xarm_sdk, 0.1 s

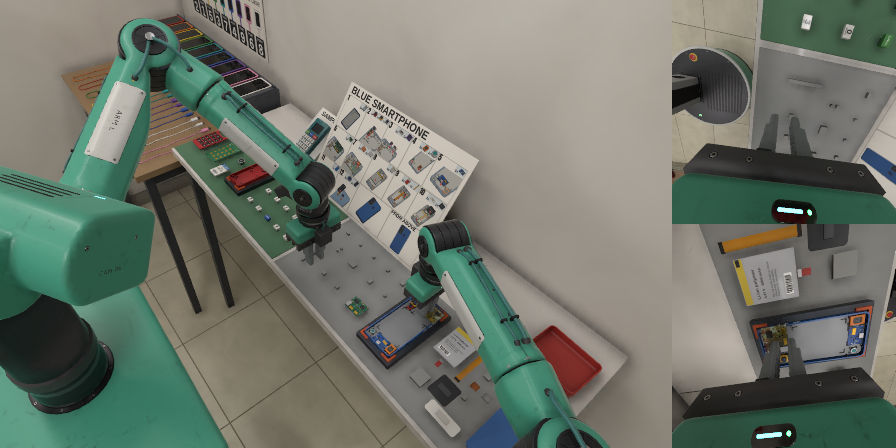R 613 -24 49, 0 1 -100, -100 -1 0, 12. L 503 220 65, -1 0 -100, 100 2 -1, 17. Base. Camera 138 -329 839, 43 55 -71, 80 -61 1
right.set_servo_cartesian([613.2, -23.8, 48.6, -179.7, 0.6, -89.2])
right.set_gripper_position(94)
left.set_servo_cartesian([502.9, 219.9, 65.1, -179.6, -0.2, 90.9])
left.set_gripper_position(135)
base.move(0.0, 0.0, 0.0)

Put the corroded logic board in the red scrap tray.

right.set_servo_cartesian([635.0, -60.1, 53.6, -179.8, 0.8, -89.2])
right.set_gripper_position(73)
left.set_servo_cartesian([503.1, 219.5, 65.2, -179.6, -0.2, 90.9])
